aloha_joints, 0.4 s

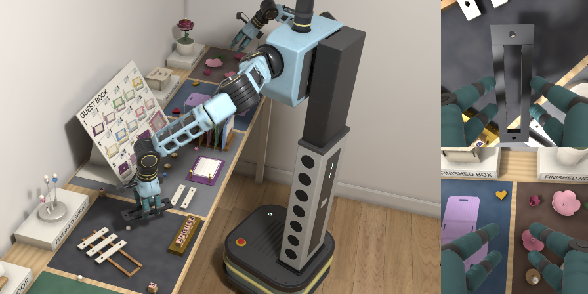R joints 30 61 -26 136 59 -82 120, 453 -188 201, 52 25 -82, 42 -91 0, 33, tips 19 -24 131, 19 24 131, -19 24 131, -19 -24 131. L joints 60 123 -101 78 -58 57 -81, 118 707 76, 8 -2 -100, 90 -43 8, 38, tips 19 25 131, 19 -29 131, -19 -28 131, -19 26 131. Torso joints 716. Base. Camera -727 1485 1147, 48 -65 -59, -78 -62 4
[1.049, 2.139, -1.766, 1.365, -1.016, 1.003, -1.422, 0.34, 0.019, 0.025, 0.131, 0.019, -0.029, 0.131, -0.019, -0.028, 0.131, -0.019, 0.026, 0.131, 0.520, 1.058, -0.461, 2.382, 1.022, -1.437, 2.102, 0.29, 0.019, -0.024, 0.131, 0.019, 0.024, 0.131, -0.019, 0.024, 0.131, -0.019, -0.024, 0.131, 0.716, 0.000, 0.000, 0.000]

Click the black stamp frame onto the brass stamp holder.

[1.059, 2.446, -1.966, 1.567, -0.889, 0.803, -1.036, 0.21, 0.019, 0.021, 0.130, 0.019, -0.021, 0.130, -0.019, -0.020, 0.129, -0.019, 0.020, 0.129, 0.520, 1.058, -0.461, 2.381, 1.021, -1.437, 2.102, 0.29, 0.019, -0.025, 0.131, 0.019, 0.024, 0.131, -0.019, 0.024, 0.131, -0.019, -0.024, 0.131, 0.716, 0.000, 0.000, 0.000]
